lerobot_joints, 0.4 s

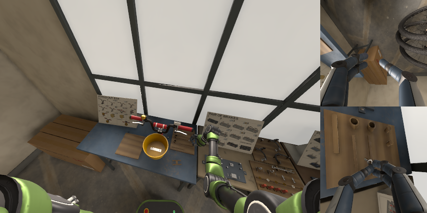R joints 18 16 76 21 -109 -13, 587 -276 846, 49 33 -81, 87 -25 42, 0, tips 0 -7 145, 12 6 147, -12 3 145. L joints 76 -30 138 -20 -80 -111, 150 472 942, 34 13 -93, -74 65 -18, 25, tips 0 22 145, 12 -21 147, -12 -21 147. Torso joints 693. Base. Camera 115 0 1703, 72 1 -69, 1 -100 0
{"right_j1.pos": 17.8, "right_j2.pos": 15.5, "right_j3.pos": 76.3, "right_j4.pos": 21.2, "right_j5.pos": -109.2, "right_j6.pos": -12.7, "right_grip.pos": 0, "right_thumb_x.pos": 0.0, "right_thumb_y.pos": -7.2, "right_thumb_z.pos": 144.6, "right_index_x.pos": 11.5, "right_index_y.pos": 5.7, "right_index_z.pos": 146.9, "right_middle_x.pos": -11.5, "right_middle_y.pos": 3.1, "right_middle_z.pos": 145.4, "left_j1.pos": 76.0, "left_j2.pos": -30.1, "left_j3.pos": 138.3, "left_j4.pos": -19.6, "left_j5.pos": -79.9, "left_j6.pos": -110.6, "left_grip.pos": 20, "left_thumb_x.pos": 0.0, "left_thumb_y.pos": 21.7, "left_thumb_z.pos": 145.0, "left_index_x.pos": 11.5, "left_index_y.pos": -20.7, "left_index_z.pos": 146.7, "left_middle_x.pos": -11.5, "left_middle_y.pos": -20.8, "left_middle_z.pos": 146.5, "t1.pos": 693.3, "forward.pos": 0.0, "left.pos": 0.0, "turn_left.pos": 0.0}

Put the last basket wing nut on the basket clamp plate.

{"right_j1.pos": 15.0, "right_j2.pos": 4.9, "right_j3.pos": 95.0, "right_j4.pos": 11.3, "right_j5.pos": -107.1, "right_j6.pos": -46.6, "right_grip.pos": 0, "right_thumb_x.pos": 0.0, "right_thumb_y.pos": -2.9, "right_thumb_z.pos": 143.0, "right_index_x.pos": 11.5, "right_index_y.pos": 0.1, "right_index_z.pos": 144.8, "right_middle_x.pos": -11.5, "right_middle_y.pos": 1.6, "right_middle_z.pos": 144.8, "left_j1.pos": 75.9, "left_j2.pos": -30.1, "left_j3.pos": 138.2, "left_j4.pos": -19.6, "left_j5.pos": -79.9, "left_j6.pos": -110.6, "left_grip.pos": 20, "left_thumb_x.pos": 0.0, "left_thumb_y.pos": 21.3, "left_thumb_z.pos": 145.1, "left_index_x.pos": 11.5, "left_index_y.pos": -20.8, "left_index_z.pos": 146.6, "left_middle_x.pos": -11.5, "left_middle_y.pos": -20.1, "left_middle_z.pos": 146.1, "t1.pos": 693.3, "forward.pos": 0.0, "left.pos": 0.0, "turn_left.pos": 0.0}
